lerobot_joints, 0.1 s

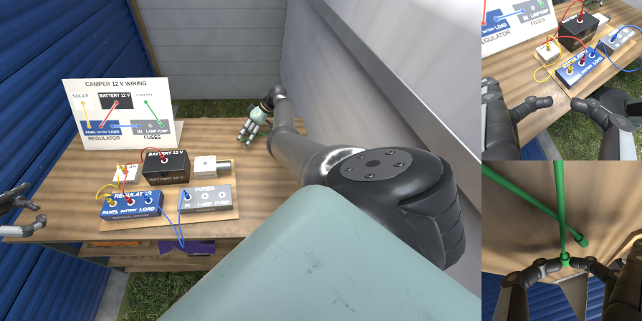R joints 48 22 69 37 -39 -98 -146, 616 -517 24, 30 53 -80, -65 72 23, 9, tips 0 -9 128, 23 104 128, 0 18 131, -23 102 129. L joints 83 55 -92 84 -49 31 138, 626 208 180, 15 -71 -69, -98 -19 -2, 24, tips 0 22 129, 23 -99 133, 0 -20 131, -23 -103 129. Torso joints 802. Base. Head -41 52. Camera 113 -51 682, 46 -41 -79, -66 -75 0
{"right_j1.pos": 47.7, "right_j2.pos": 21.9, "right_j3.pos": 68.9, "right_j4.pos": 36.6, "right_j5.pos": -39.3, "right_j6.pos": -97.6, "right_j7.pos": -146.2, "right_grip.pos": 7, "right_thumb_x.pos": 0.0, "right_thumb_y.pos": -8.6, "right_thumb_z.pos": 128.1, "right_index_x.pos": 23.0, "right_index_y.pos": 103.9, "right_index_z.pos": 128.0, "right_middle_x.pos": 0.0, "right_middle_y.pos": 17.9, "right_middle_z.pos": 130.6, "right_ring_x.pos": -23.0, "right_ring_y.pos": 102.4, "right_ring_z.pos": 129.4, "left_j1.pos": 83.4, "left_j2.pos": 55.3, "left_j3.pos": -92.4, "left_j4.pos": 83.7, "left_j5.pos": -48.6, "left_j6.pos": 31.0, "left_j7.pos": 137.5, "left_grip.pos": 19, "left_thumb_x.pos": 0.0, "left_thumb_y.pos": 21.6, "left_thumb_z.pos": 128.8, "left_index_x.pos": 23.0, "left_index_y.pos": -98.7, "left_index_z.pos": 132.7, "left_middle_x.pos": 0.0, "left_middle_y.pos": -19.8, "left_middle_z.pos": 130.7, "left_ring_x.pos": -23.0, "left_ring_y.pos": -102.6, "left_ring_z.pos": 129.2, "t1.pos": 802.2, "forward.pos": 0.0, "left.pos": 0.0, "turn_left.pos": 0.0, "pan.pos": -41.5, "tilt.pos": 52.0}

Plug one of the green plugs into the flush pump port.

{"right_j1.pos": 48.0, "right_j2.pos": 17.1, "right_j3.pos": 69.9, "right_j4.pos": 47.4, "right_j5.pos": -44.6, "right_j6.pos": -102.2, "right_j7.pos": -143.1, "right_grip.pos": 0, "right_thumb_x.pos": 0.0, "right_thumb_y.pos": 3.5, "right_thumb_z.pos": 119.3, "right_index_x.pos": 23.0, "right_index_y.pos": 104.0, "right_index_z.pos": 128.2, "right_middle_x.pos": 0.0, "right_middle_y.pos": -4.8, "right_middle_z.pos": 116.5, "right_ring_x.pos": -23.0, "right_ring_y.pos": 104.5, "right_ring_z.pos": 127.3, "left_j1.pos": 83.3, "left_j2.pos": 55.3, "left_j3.pos": -92.4, "left_j4.pos": 83.7, "left_j5.pos": -48.6, "left_j6.pos": 31.0, "left_j7.pos": 137.5, "left_grip.pos": 19, "left_thumb_x.pos": 0.0, "left_thumb_y.pos": 21.5, "left_thumb_z.pos": 128.8, "left_index_x.pos": 23.0, "left_index_y.pos": -102.8, "left_index_z.pos": 128.7, "left_middle_x.pos": 0.0, "left_middle_y.pos": -19.5, "left_middle_z.pos": 130.6, "left_ring_x.pos": -23.0, "left_ring_y.pos": -102.6, "left_ring_z.pos": 129.4, "t1.pos": 802.3, "forward.pos": 0.0, "left.pos": 0.1, "turn_left.pos": 0.0, "pan.pos": -41.5, "tilt.pos": 52.0}
